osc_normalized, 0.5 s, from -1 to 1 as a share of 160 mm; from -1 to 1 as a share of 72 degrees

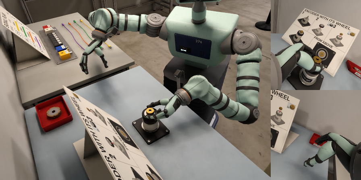R 599 -234 177, 21 35 -91, 87 -50 1, 70, tips 13 -2 105, 18 81 106, 4 81 106. L 632 32 98, 40 -85 -34, -91 -42 0, 21, tips 13 -16 105, 13 -62 105, 5 -37 62. Base. Camera 1042 286 619, -61 -45 -65, -55 83 -6

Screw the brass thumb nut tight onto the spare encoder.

[0.000, 0.000, 0.000, 0.000, 0.000, 0.000, -0.74, 0.000, 0.000, 0.000, 0.000, 0.000, 0.000, 0.000, 0.000, 0.000, 0.005, -0.013, -0.006, 0.000, 0.000, 0.000, 0.81, 0.001, -0.041, 0.001, 0.001, 0.052, 0.001, 0.000, 0.000, 0.000, 0.000, 0.000, 0.000]
